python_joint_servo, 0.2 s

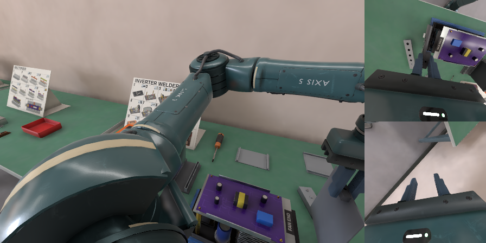R joints 112 106 -78 134 -84 96 -75, 305 -412 1070, 41 -1 -91, 89 22 40, 43. L joints 108 38 -93 102 -74 95 -75, 440 144 1037, 0 1 -100, -65 76 1, 14. Torso joints 361. Base. Head 64 30. Camera 68 81 1315, 38 78 -49, 90 -43 0
right.servo_j([1.952, 1.853, -1.367, 2.335, -1.459, 1.682, -1.300])
right.gripper.move(0.043)
left.servo_j([1.888, 0.660, -1.629, 1.782, -1.299, 1.662, -1.304])
left.gripper.move(0.014)
torso.move(0.361)
base.move(0.000, 0.000, 0.000)
head.move(1.122, 0.515)

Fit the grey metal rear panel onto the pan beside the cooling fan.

right.servo_j([1.953, 1.854, -1.365, 2.334, -1.458, 1.683, -1.301])
left.servo_j([1.830, 0.713, -1.665, 1.887, -1.358, 1.593, -1.262])
left.gripper.move(0.000)
